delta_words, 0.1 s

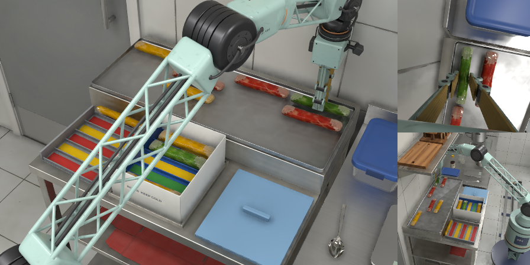R 375 1088 1288, 0 100 0, -44 0 -90, 34. Base. Camera 1209, 0 69 72, 100 0 0

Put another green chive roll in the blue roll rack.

R up 15 tipaway 2 tipright 1 close 1 B500500500
